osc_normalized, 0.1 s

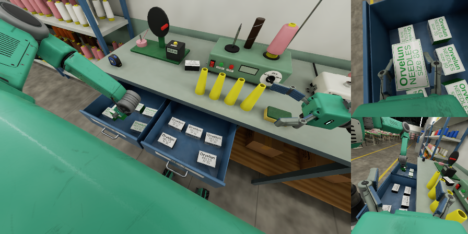R 417 -111 1062, -11 99 -7, 99 11 -1, 116. L 319 500 767, 1 67 -74, 100 -2 0, 58. Base. Camera 107 33 1303, 50 25 -83, 45 -90 0

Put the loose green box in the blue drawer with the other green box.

[0.000, 0.002, 0.000, 0.000, 0.000, 0.000, -1.00, -0.002, 0.004, -0.007, 0.000, 0.000, 0.000, 0.08, 0.000, 0.000, 0.000]
